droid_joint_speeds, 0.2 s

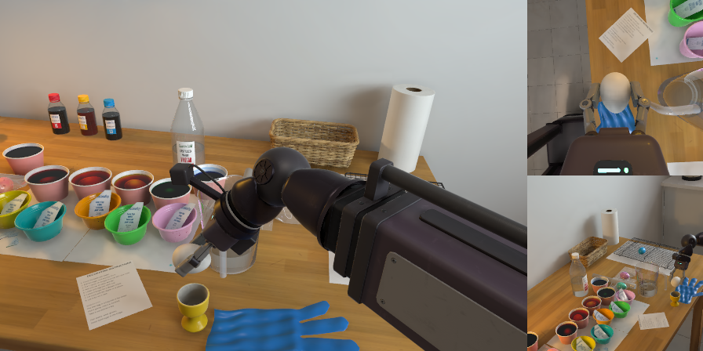R joints -47 7 3 29 -61 131, 390 482 138, 2 64 -77, 100 -4 0, 41. Torso joints 548. Camera -33 337 520, 87 9 -49, 13 -99 5

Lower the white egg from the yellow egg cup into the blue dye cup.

[0.01, 0.045, 0.045, 0.01, 0.01, -0.10, 0.47, 0.000]
